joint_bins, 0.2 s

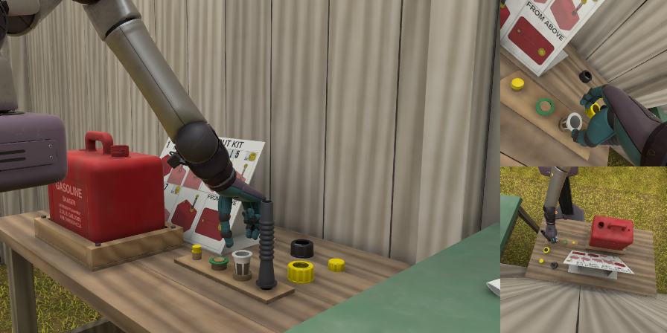R joints -28 69 -35 106 -24 -29 53, 564 -26 96, 1 -7 -100, 100 -10 2, 52, tips 15 13 124, 24 81 125, 7 80 125, -10 40 66, -21 39 60. Torso joints 715. Base. Camera -177 -590 390, 80 58 -16, 59 -81 0

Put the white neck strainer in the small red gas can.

130 135 128 125 131 124 127 140 128 128 128 128 128 128 128 128 128 128 128 128 128 128 128 128 128 128 128
